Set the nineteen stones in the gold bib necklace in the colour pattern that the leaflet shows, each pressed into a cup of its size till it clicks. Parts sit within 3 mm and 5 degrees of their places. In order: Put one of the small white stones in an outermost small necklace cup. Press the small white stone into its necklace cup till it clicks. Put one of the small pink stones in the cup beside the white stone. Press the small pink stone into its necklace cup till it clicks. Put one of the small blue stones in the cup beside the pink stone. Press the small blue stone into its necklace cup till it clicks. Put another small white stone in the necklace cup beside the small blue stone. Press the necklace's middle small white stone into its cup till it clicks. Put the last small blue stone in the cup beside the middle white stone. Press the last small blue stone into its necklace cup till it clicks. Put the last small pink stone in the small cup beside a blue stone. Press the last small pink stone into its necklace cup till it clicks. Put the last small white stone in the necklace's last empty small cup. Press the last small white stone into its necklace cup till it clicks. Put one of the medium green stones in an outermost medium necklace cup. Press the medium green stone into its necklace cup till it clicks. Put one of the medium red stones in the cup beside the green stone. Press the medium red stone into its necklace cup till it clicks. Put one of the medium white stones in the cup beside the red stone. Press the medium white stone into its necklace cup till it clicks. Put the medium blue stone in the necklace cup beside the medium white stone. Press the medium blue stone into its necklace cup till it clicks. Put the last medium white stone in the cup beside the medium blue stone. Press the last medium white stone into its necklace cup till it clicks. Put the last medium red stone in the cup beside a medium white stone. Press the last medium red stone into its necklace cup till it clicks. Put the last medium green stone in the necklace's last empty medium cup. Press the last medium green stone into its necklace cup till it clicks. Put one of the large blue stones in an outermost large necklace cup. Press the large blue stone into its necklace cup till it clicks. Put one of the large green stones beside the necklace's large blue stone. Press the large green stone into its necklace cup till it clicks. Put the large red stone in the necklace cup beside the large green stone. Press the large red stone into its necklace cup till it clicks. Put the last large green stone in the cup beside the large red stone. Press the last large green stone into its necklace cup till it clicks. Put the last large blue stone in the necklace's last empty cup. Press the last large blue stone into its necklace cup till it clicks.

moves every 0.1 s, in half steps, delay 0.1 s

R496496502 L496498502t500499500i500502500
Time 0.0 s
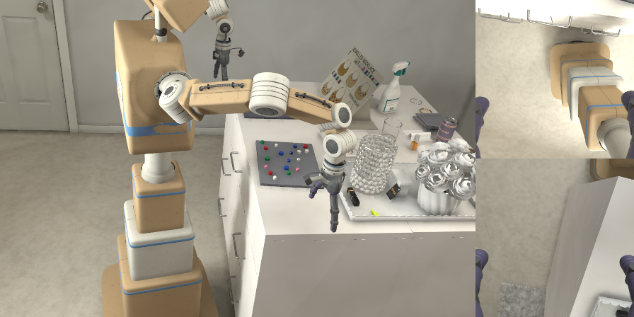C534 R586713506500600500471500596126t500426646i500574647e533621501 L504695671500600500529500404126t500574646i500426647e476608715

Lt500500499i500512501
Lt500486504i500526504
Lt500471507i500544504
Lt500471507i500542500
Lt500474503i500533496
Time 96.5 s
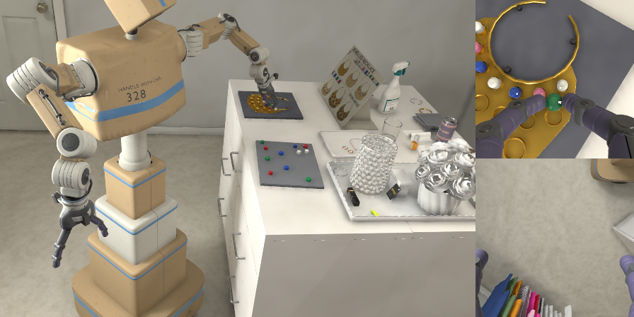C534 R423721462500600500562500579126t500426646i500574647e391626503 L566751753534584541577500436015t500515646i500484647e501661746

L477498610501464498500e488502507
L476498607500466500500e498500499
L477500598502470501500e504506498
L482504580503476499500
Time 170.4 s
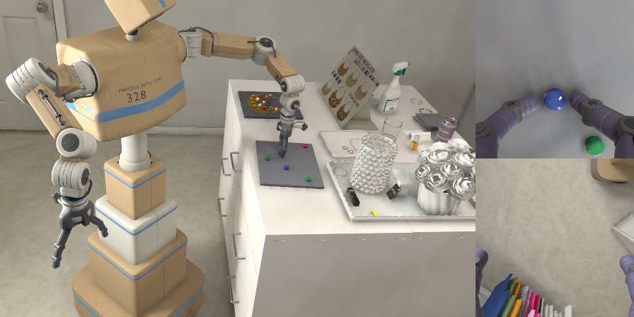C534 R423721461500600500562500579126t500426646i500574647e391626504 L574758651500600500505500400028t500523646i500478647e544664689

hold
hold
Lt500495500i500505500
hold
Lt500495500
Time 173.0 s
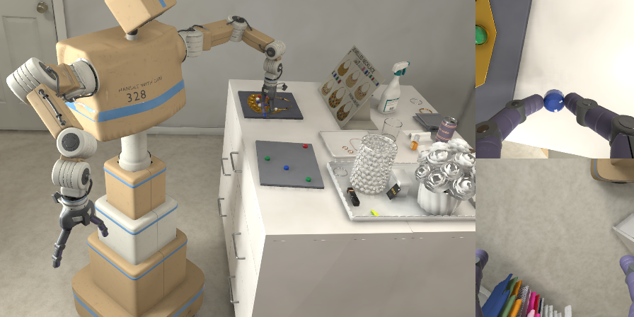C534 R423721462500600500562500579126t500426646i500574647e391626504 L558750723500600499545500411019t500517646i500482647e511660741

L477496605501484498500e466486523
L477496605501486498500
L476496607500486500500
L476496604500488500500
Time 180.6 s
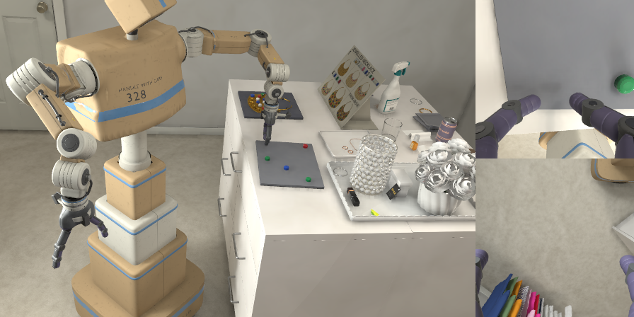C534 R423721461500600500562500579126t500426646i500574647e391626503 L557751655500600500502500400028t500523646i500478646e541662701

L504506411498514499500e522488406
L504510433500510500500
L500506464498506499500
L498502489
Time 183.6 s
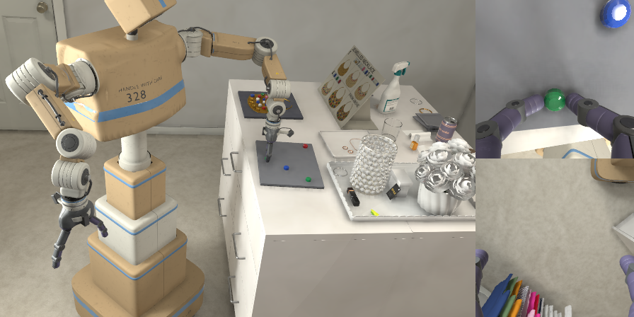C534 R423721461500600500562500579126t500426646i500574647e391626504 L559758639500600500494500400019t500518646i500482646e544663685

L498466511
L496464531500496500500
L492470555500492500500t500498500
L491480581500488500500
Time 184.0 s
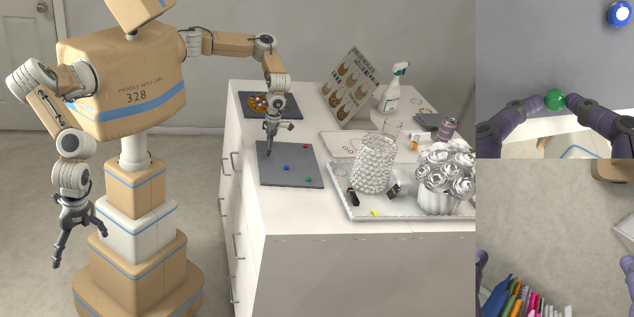C534 R423721461500600500562500579126t500426646i500574647e391626504 L558752645500600500497500400019t500518646i500482646e544660692

L490486601500486500500
L488492608500482500500
L487496609500480500500
L487498609501480503500
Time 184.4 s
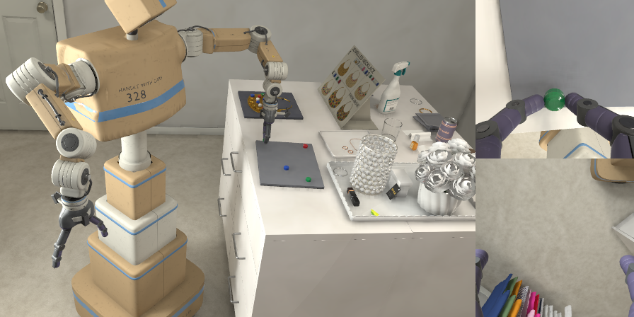C534 R423721461500600500562500579126t500426646i500574647e391626504 L555750670501600500511499401019t500518646i500482646e537660713

L487498609501478503500
L488498608502478501500
L487498609501476498500
L487498609500476500500
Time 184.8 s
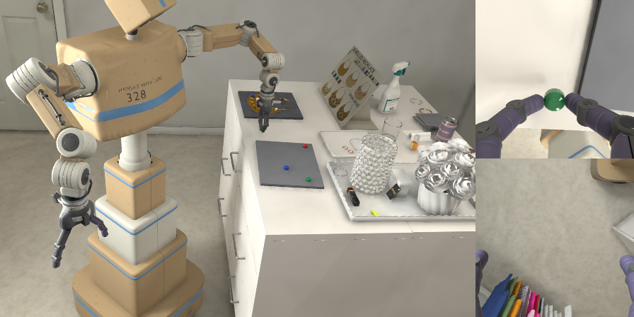C534 R423721461500600500562500579126t500426646i500574647e391626504 L553750693500600500528500404019t500518646i500482646e524660730

L487498609500478500500
L487498609502478501500
L487498605502480501500
L488498608501480498500
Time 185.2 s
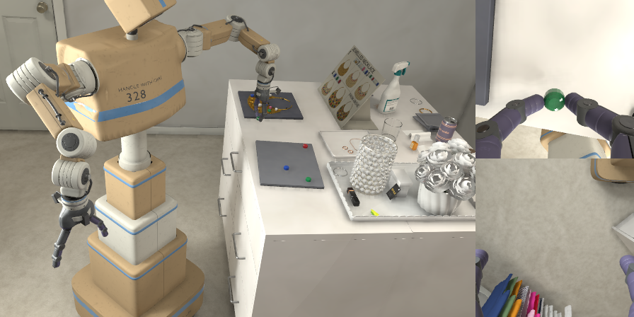C534 R423721462500600500562500579126t500426646i500574647e391626504 L550750716499600499543500410019t500518646i500482646e510661741

Re506502499 L487498609501482498500e452482528
L488496608501484498500e462472520
L488496608503484499500e471480514
L487498609503486499500e476490510
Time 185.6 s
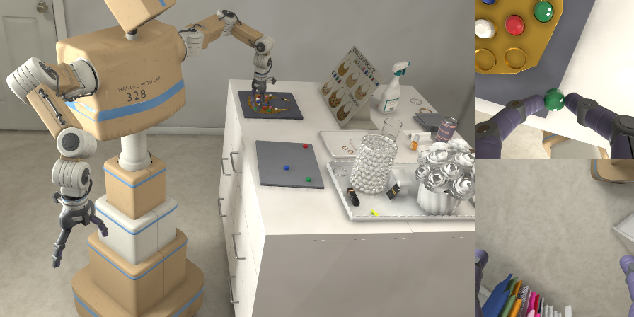C534 R423721462500600500562500579126t500426646i500574647e391626503 L548750737500600500552500415019t500518646i500482646e501657746

L487498605500490500500e486494507
L486498606500490500500e492498504
L487500605501492498500
L488504589503494499500
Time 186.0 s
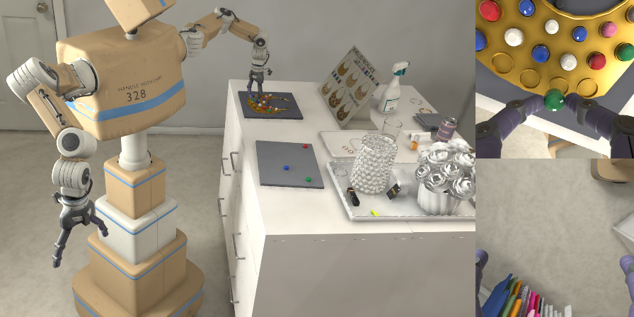C534 R423721462500600500562500579126t500426646i500574647e391627504 L545751762500600499559499419019t500518646i500482646e499656747

L492506572
L494516549503498499500
L494522527
L497516512
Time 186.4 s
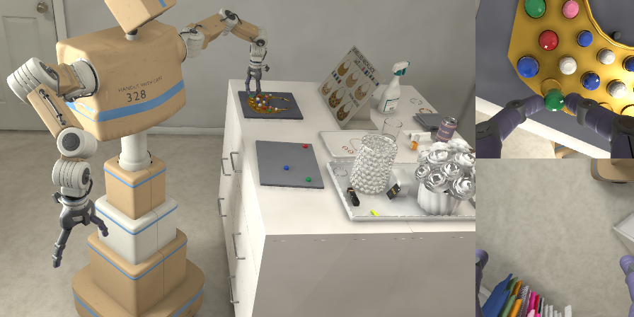C534 R423721462500600500562500579126t500426646i500574647e391627504 L544754771500600500560500420019t500518646i500482646e503658745

hold
hold
L496496499
hold
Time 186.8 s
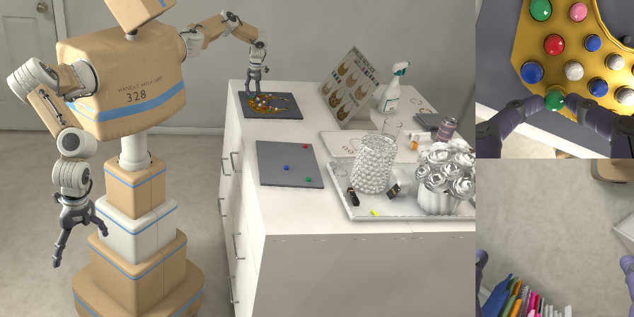C534 R423721462500600500562500579126t500426646i500574647e391627504 L544755771500600500560500420019t500518646i500482646e504658745

L497502498
L498506496
L499508497
L498506499
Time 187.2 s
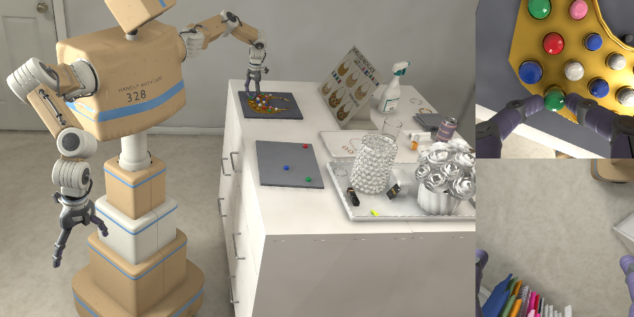C534 R423721462500600500562500579126t500426646i500574647e391627504 L544757771500600500560500420019t500518646i500482646e504659745

hold
hold
hold
hold
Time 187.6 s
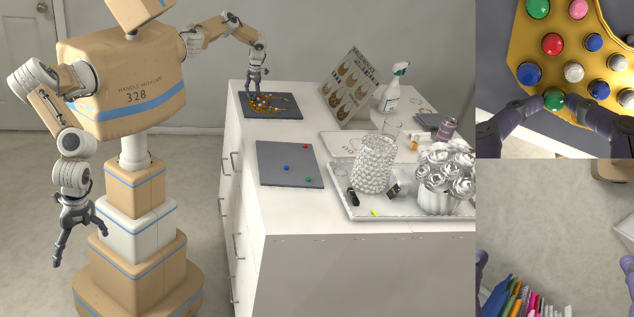C534 R423721462500600500562500579126t500426646i500574647e391627504 L544757771500600500560500420019t500518646i500482646e504659745

hold
L497498498
L498498496
hold
hold
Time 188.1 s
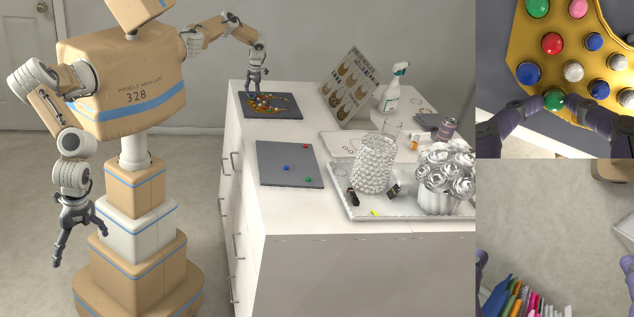C534 R423721462500600500562500579126t500426646i500574647e391627504 L544757770500600500560500420019t500518646i500482646e504659745

hold
L498496499t500499500i500501500
L498492499t500501500i500501500
L497482501t500502500i500498500
L496474499t500503500i500497500
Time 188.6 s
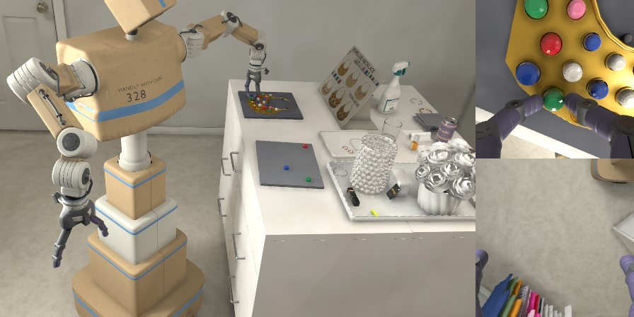C534 R423721462500600500562500579126t500426646i500574647e391627504 L545756770500600500560500420021t500519646i500481647e504658745

L496480499
L497490501t500502500i500499500
hold
hold
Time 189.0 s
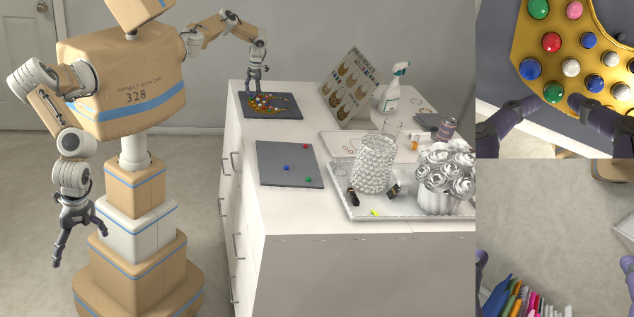C534 R423721462500600500562500579126t500426646i500574647e391627504 L544754770500600500560500420025t500521646i500479647e503657745

L497500501t500494500i500506500
L496500502t500494500
L497500501t500494500
L497502501t500498499i500503499
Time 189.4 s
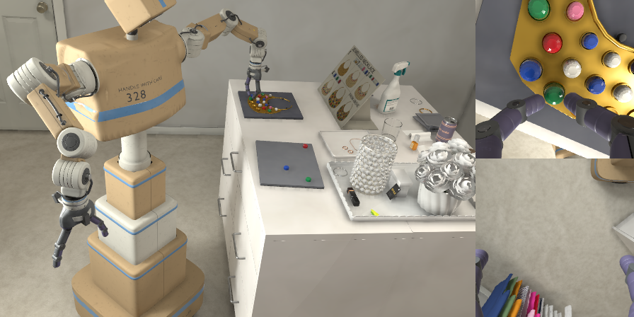C534 R423721462500600500562500579126t500426646i500574647e391627504 L544754770500600500560500420014t500515646i500484647e503657745

L498508499t500496499i500506498
L498512499t500498499i500503499
L497514501t500497499i500504499
L497514501
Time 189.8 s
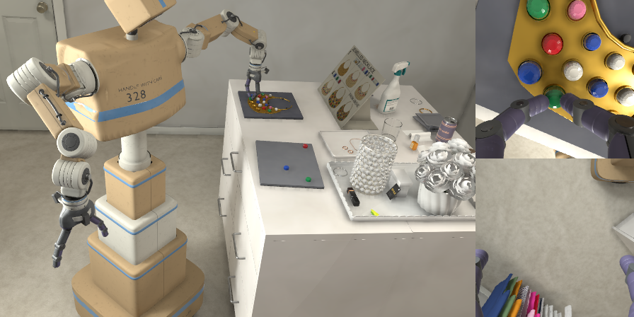C534 R423721461500600500562500579126t500426646i500574647e391627504 L544756770500600500560500420010t500513645i500487645e504658745

L498514499
hold
hold
L500488500t500499500i500502500
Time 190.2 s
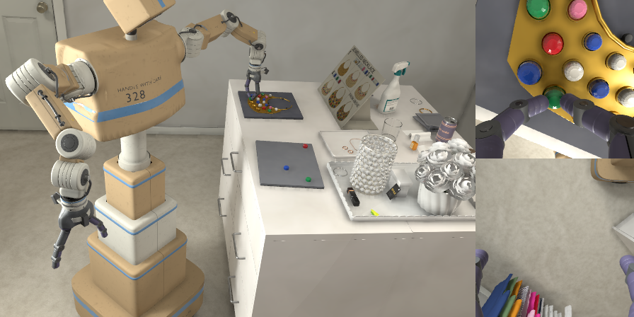C534 R423721461500600500562500579126t500426646i500574647e391627504 L544756770500600501560501420010t500513645i500487645e504658745

L501468496t500501500i500501500
L510466478501504496500t500503500i500498500
L520474453504510493500t500509501i500492501e479492510
L534484429507514490500t500508501i500491501e486500507
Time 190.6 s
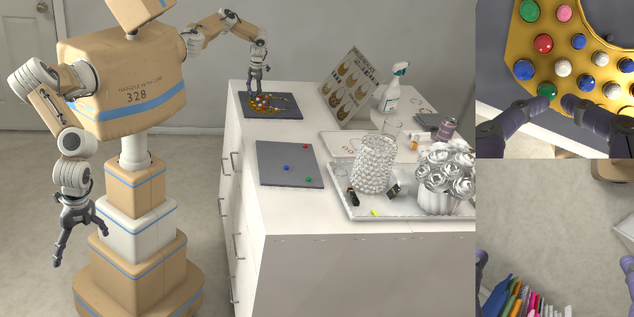C534 R423721462500600500562500579126t500426646i500574647e391627504 L548751764503600503556500417018t500518645i500484646e501656746

L543490411508518488500t500506501i500493501e495502504
L546496406506520487500e508506496
L548498407506520487500t500502500e517508492
L548496407505520486500e524506490
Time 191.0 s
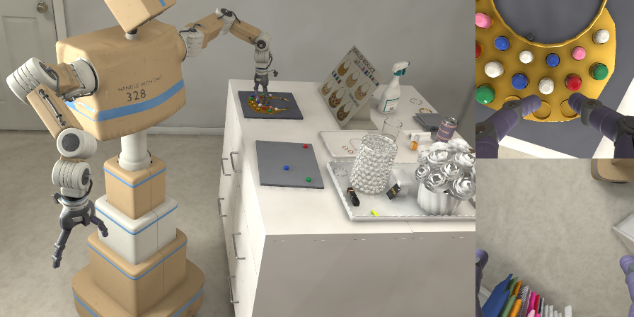C534 R423721462500600500562500579126t500426646i500574647e391627503 L559751744513599507544501410027t500522646i500479646e502657746

L548496404505522486500i500499500e532508485
L546498406505522486500
L546498406506522484500
L546498406504522483500
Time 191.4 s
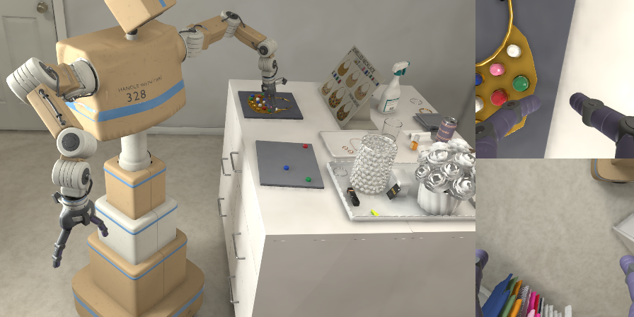C534 R423721462500600500562500579126t500426646i500574647e391626504 L569751727523597508531501405028t500523646i500478646e509658742

L545498408503522485500
L545498408503520485500
L547498409501520484500
L547498409501520484500
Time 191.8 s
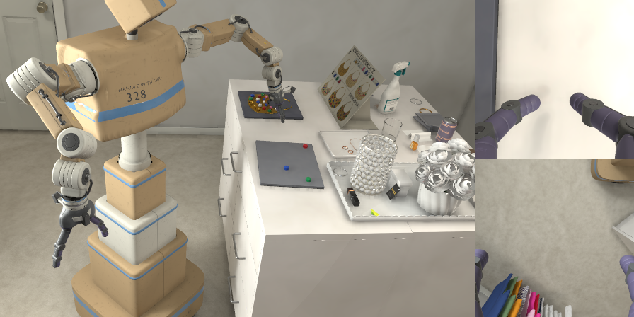C534 R423721461500600500562500579126t500426646i500574647e391626504 L580751707535594506516500401028t500523646i500478646e519660735

L546498410501518484500
L547498409501518484500
L547498409501518484500
L547498409498516484500e544510443
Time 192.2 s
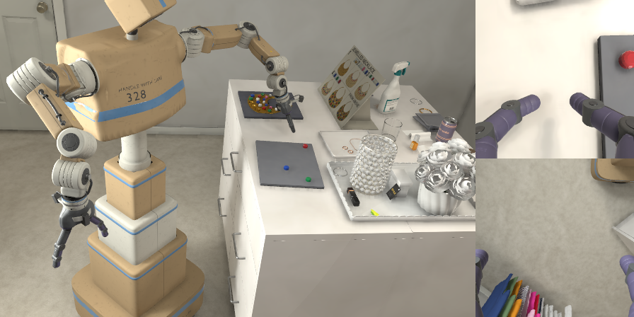C534 R423721461500600500562500579126t500426646i500574647e391626504 L591751687545589502502500400028t500523646i500478646e528664725

L546502410498516484500
L539506425500512486500
L527512441499508490500
L515506467498506492500
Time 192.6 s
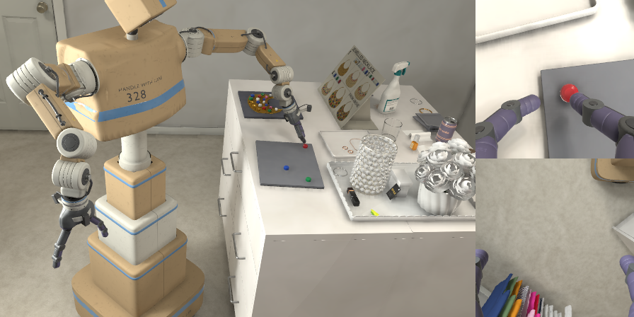C534 R423721461500600500562500579126t500426646i500574647e391626504 L601753670553584497493500400028t500523646i500478646e536666714

hold
hold
L498498503500500500500
hold
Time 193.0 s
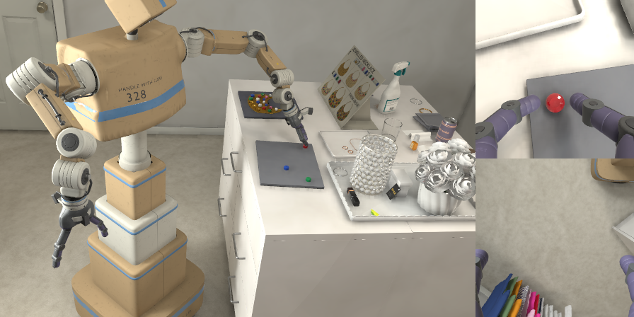C534 R423721462500600500562500579126t500426646i500574647e391626504 L601753669554584496492500400028t500523646i500478646e536667713

L497498501
L497498501
L497508501
L499520502
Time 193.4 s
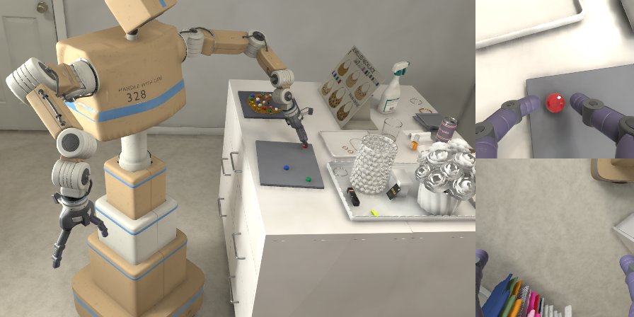C534 R423721461500600500562500579126t500426646i500574647e391626504 L601755669554584496492500400028t500523646i500478646e536667713

L500522500
L497516501
hold
L497500501
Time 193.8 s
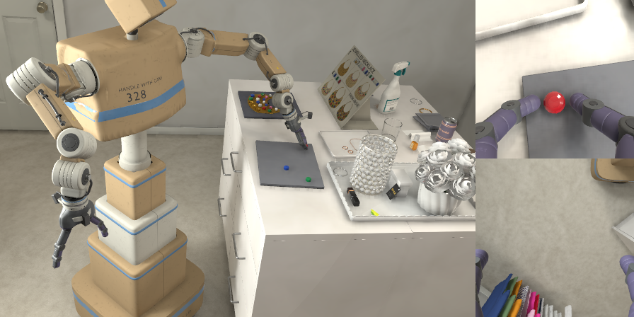C534 R423721461500600500562500579126t500426646i500574647e391626503 L601758669554584496492500400028t500523646i500478646e536669712

hold
hold
Lt500496500i500504500
hold
Li500504500
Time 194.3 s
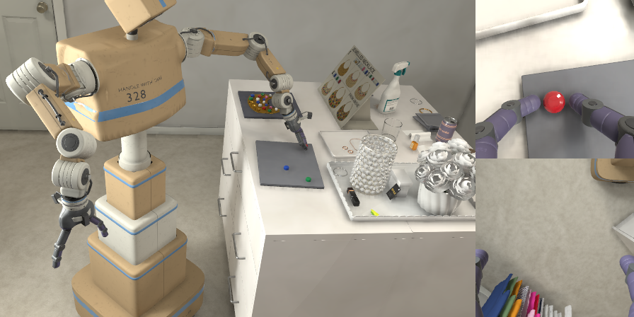C534 R423721461500600500562500579126t500426646i500574647e391626504 L601758669554584496492500400024t500521646i500480646e536669712

Lt500496500i500504500
Lt500496500i500504500
Lt500499500i500502500
L498496503i500502499
L498482506t500498499i500503499
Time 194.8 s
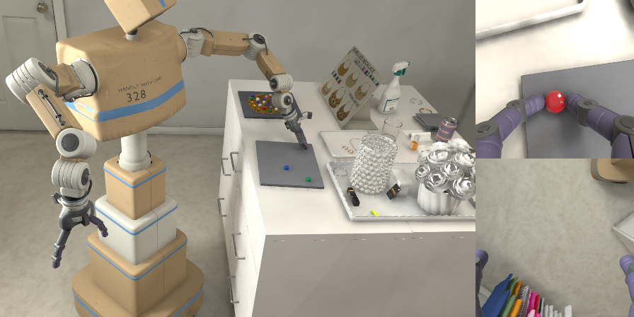C534 R423721461500600500562500579126t500426646i500574647e391626504 L601758669554584496492500400020t500519646i500483646e536669712

L496466509500498500500
L483464525500494500500
L470470545500490500500
L457478567500486500500
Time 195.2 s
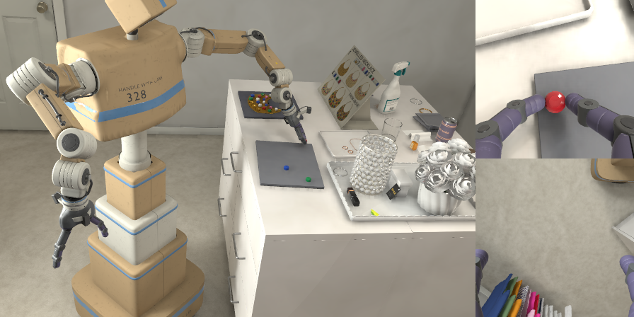C534 R423721461500600500562500579126t500426646i500574647e391626504 L598752674555584498496500400019t500518646i500483646e533666718

L447486582500480500500
L444494587500478500500
L444496590500476500500
L443498592502474501500
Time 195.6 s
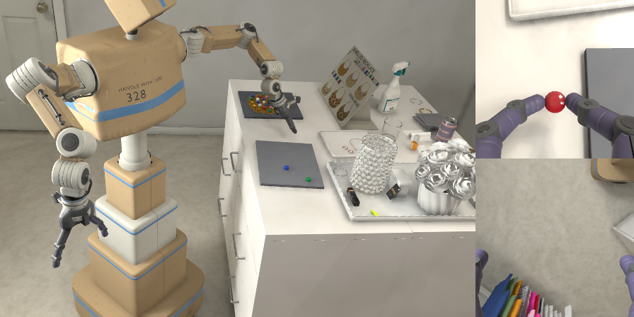C534 R423721462500600500562500579126t500426646i500574647e391626504 L586750692555584506512500401019t500518646i500483646e524663730

L441498591502474501500
L442498589499474502500
L444498590500472500500e449490540
L443498592500472500500e447488536
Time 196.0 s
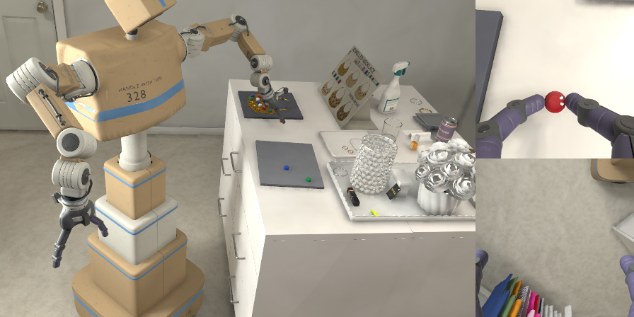C534 R423721462500600500562500579126t500426646i500574647e391626504 L573750714552584518533500406019t500518646i500483646e513659740

L444498590500470500500e450486531
L443498592502470501500e451486527
L445498588500470500500
L441498591500470500500
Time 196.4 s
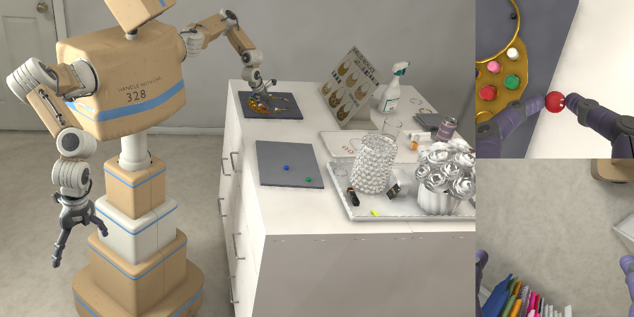C534 R423721462500600500562500579126t500426646i500574647e391627503 L562750732547584528551500414019t500518646i500483646e501656746

L442498589500470500500
L445500588502470501500e452488514
L444500590502470501500
L453504577500474500500
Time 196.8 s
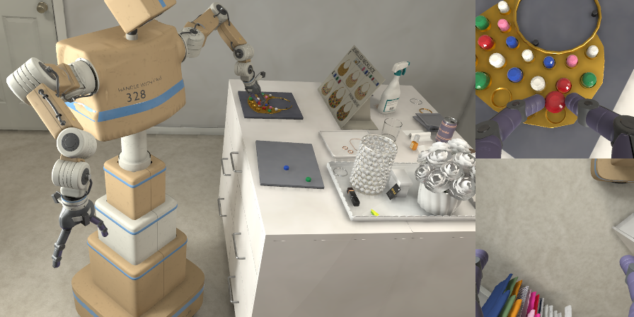C534 R423721462500600500562500579126t500426646i500574647e391627504 L550751750539584538569500427019t500518646i500483646e490653750

L461508561500480500500
L474516543
L484522523
L492514512
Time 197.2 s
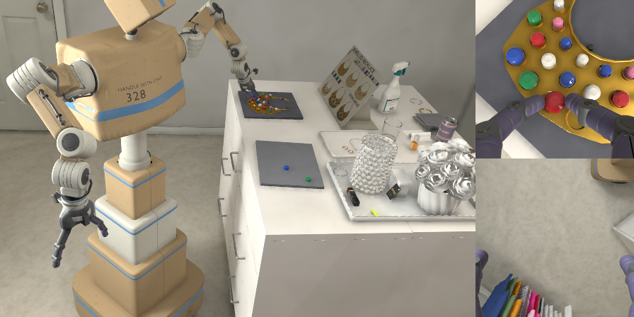C534 R423721462500600500562500579126t500426646i500574647e391627503 L544754760536584541575500434019t500518646i500483646e487652750

hold
hold
hold
L497502501
L497508501e500508500
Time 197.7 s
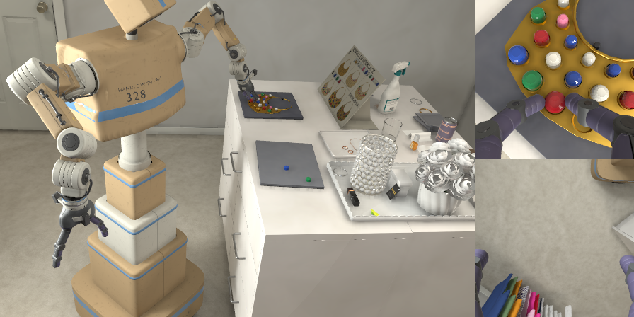C534 R423721462500600500562500579126t500426646i500574647e391627504 L544755761536584541575500434019t500518646i500483646e487652750

L497510501
L497508501
hold
hold
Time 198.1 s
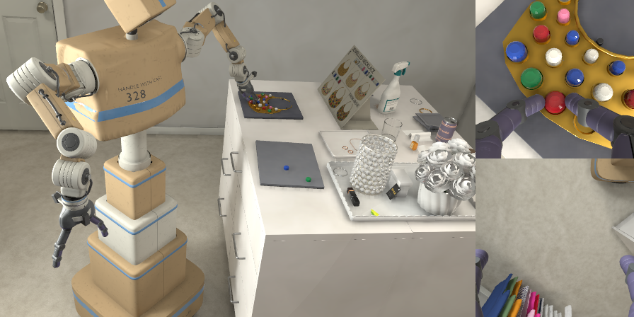C534 R423721462500600500562500579126t500426646i500574647e391627503 L544757761536584541575500434019t500518646i500483646e487654750

hold
Lt500499500i500501500
L497494501t500499500i500501500
L497484501t500502500i500498500
L497476501t500503500i500498500
L498480499i500498500
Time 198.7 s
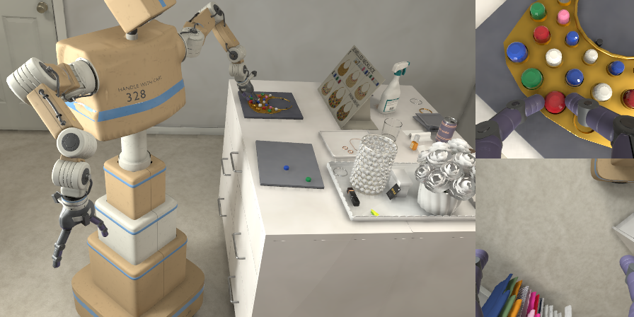C534 R423721462500600500562500579126t500426646i500574647e391626503 L544756761536584541575500434021t500519646i500482647e486652750

Lt500501500i500498500
hold
hold
Li500499500
Lt500495500i500505500
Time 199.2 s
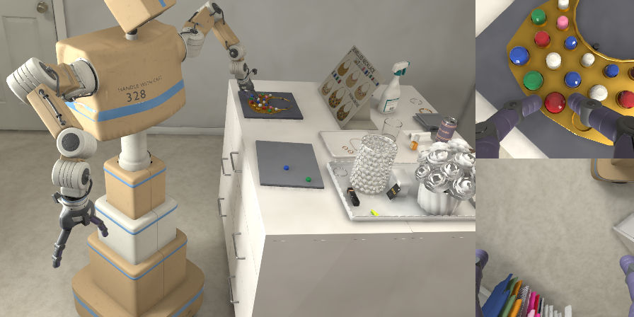C534 R423721462500600500562500579126t500426646i500574647e391627503 L544754760536584541575500434025t500521646i500480647e486652751

L499500502
L499500504
L501500503t500499500i500501500
L499502502t500497499i500505498
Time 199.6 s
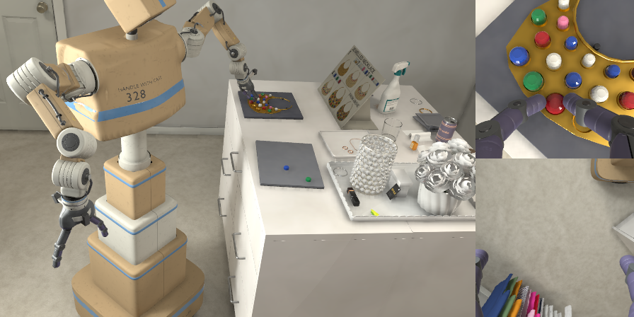C534 R423721462500600500562500579126t500426646i500574647e391626503 L544755761536584541575500434015t500516646i500484647e486652750

L497508501t500497500i500503500
L497512501t500497499i500505498
L497516501i500503499
L497516501i500501500
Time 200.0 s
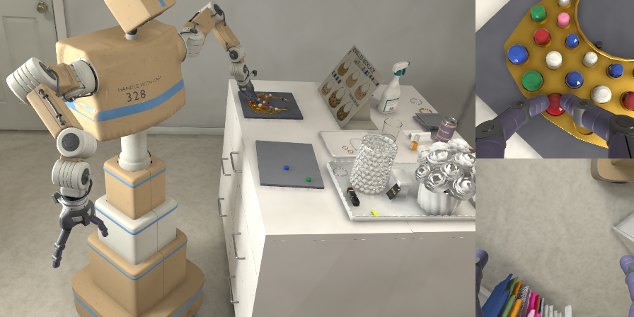C534 R423721461500600500562500579126t500426646i500574647e391626503 L544757761536584541575500434010t500513645i500487645e488653750

L497514501t500498500i500503500
hold
hold
L497490501t500499500i500503500e489498502
L499468497i500501500e481490504
